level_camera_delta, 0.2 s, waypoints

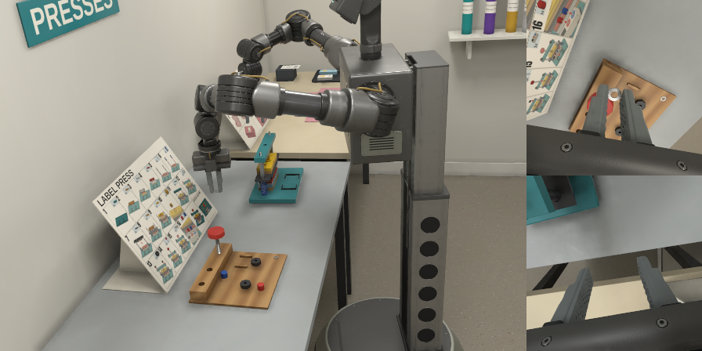R -105 766 2163, 0 100 0, -98 0 18, 52. L -218 758 1549, 0 100 -1, 100 0 2, 15. Base. Camera 1759, -4 43 90, 100 9 0

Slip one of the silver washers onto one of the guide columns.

R500500500 L486484562500500500497 B500500500
